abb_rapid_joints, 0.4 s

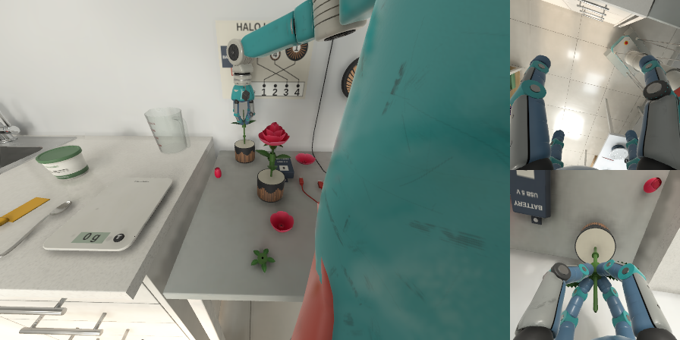R joints 53 71 -63 54 93 -75 -2, 481 -604 1015, 0 0 -100, 100 -8 0, 10, tips 0 -12 123, 12 0 123, 0 11 123, -11 0 123. L joints 99 60 -57 98 -67 112 -24, 412 214 1366, 0 0 -100, 0 -100 0, 126, tips 0 73 123, 73 0 123, 0 -73 123, -73 0 123. Torso joints 613. Base. Head -59 34. Camera 121 -76 1226, 42 -71 -57, -86 -51 0
T_ROB_R: MoveAbsJ [52.6,71.1,-63.5,54.4,93.1,-75.4,-2.3], vmax, fine, tool0;
T_ROB_R: g_MoveTo 9.7;
T_ROB_R: Set_thumb [0.0,-11.7,122.5];
T_ROB_R: Set_index [11.9,0.0,122.6];
T_ROB_R: Set_middle [0.0,11.4,122.7];
T_ROB_R: Set_ring [-11.1,0.0,122.8];
T_ROB_L: MoveAbsJ [98.8,59.7,-56.6,97.7,-67.1,112.1,-23.6], vmax, fine, tool0;
T_ROB_L: g_MoveTo 126.1;
T_ROB_L: Set_thumb [0.0,72.7,123.1];
T_ROB_L: Set_index [72.8,0.0,123.1];
T_ROB_L: Set_middle [0.0,-72.8,123.1];
T_ROB_L: Set_ring [-72.8,0.0,123.1];
Set_torso [613.5];
Set_base [0.0,0.0,0.0];
Set_head [-59.5,34.4];

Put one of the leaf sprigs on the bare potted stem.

T_ROB_R: MoveAbsJ [50.4,67.9,-63.4,50.7,92.3,-72.4,-3.9], vmax, fine, tool0;
T_ROB_R: g_MoveTo 0.0;
T_ROB_R: Set_thumb [0.0,-3.4,118.3];
T_ROB_R: Set_index [0.9,-3.0,116.6];
T_ROB_R: Set_middle [0.0,-0.3,116.2];
T_ROB_R: Set_ring [1.8,-3.0,115.9];
